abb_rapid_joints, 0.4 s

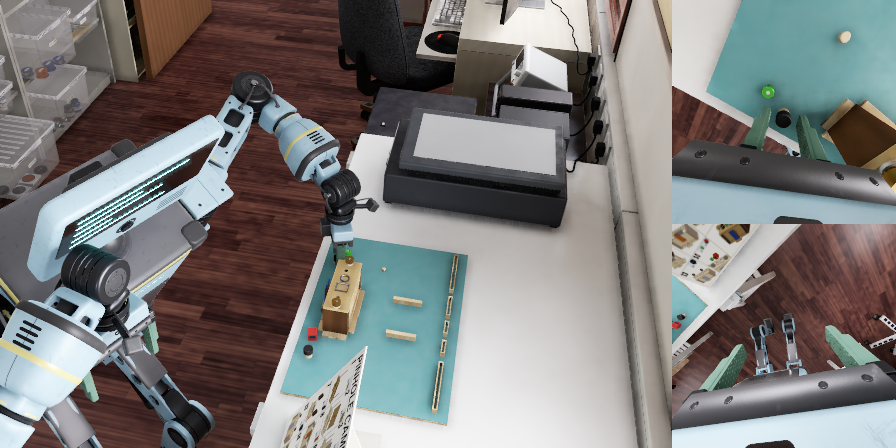R joints 140 31 -58 119 -55 115 -80, 340 -133 333, 0 0 -100, 0 -100 0, 110. L joints 91 119 -80 126 -88 66 -125, 251 547 38, 0 0 -100, 74 -68 0, 37. Torso joints 301. Base. Camera 1047 -508 1257, -46 61 -65, 79 62 1
T_ROB_R: MoveAbsJ [140.3,31.4,-58.5,119.2,-55.1,115.4,-80.0], vmax, fine, tool0;
T_ROB_R: g_MoveTo 110.0;
T_ROB_L: MoveAbsJ [91.3,119.0,-80.2,126.1,-88.4,65.7,-124.6], vmax, fine, tool0;
T_ROB_L: g_MoveTo 36.9;
Set_torso [300.6];
Set_base [0.0,0.0,0.0];

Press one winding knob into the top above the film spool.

T_ROB_L: MoveAbsJ [91.1,118.9,-80.5,126.1,-88.7,65.3,-124.5], vmax, fine, tool0;
